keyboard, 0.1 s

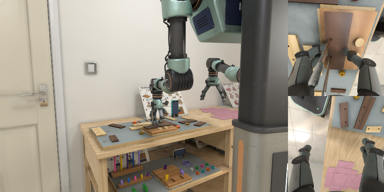R 455 140 1119, 0 100 0, -67 0 74, 126, tips 0 -75 146, 12 74 147, -12 74 147. L 77 266 1002, -1 100 0, 46 0 -89, 39, tips 0 27 145, 12 -28 146, -12 -28 146. Base. Camera 326, 0 10 99, 100 2 0

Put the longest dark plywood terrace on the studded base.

L> x15 thumb 0 4 2 index 0 -3 1 middle 0 -3 2
